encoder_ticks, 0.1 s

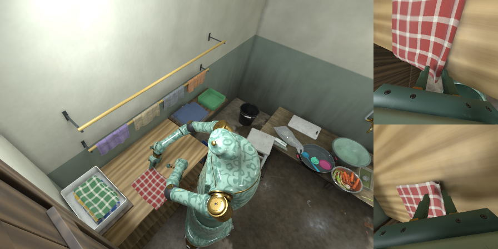R joints 50 33 -73 74 80 -54 -97, 522 -155 835, 26 37 -89, -48 -75 -45, 31. L joints 64 -13 -116 74 89 -109 104, 335 -39 837, 26 36 -90, -47 -76 -44, 31. Torso joints 429. Base. Camera 190 571 2275, 7 -64 -76, -99 -15 4
2613,2426,1213,2892,2961,1437,948,31,2774,1900,729,2887,3059,805,3234,31,429,0,0,2048

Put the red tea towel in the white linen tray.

2646,2437,1197,2926,2971,1354,1015,33,2795,1929,761,2945,3070,821,3231,32,429,0,0,2048
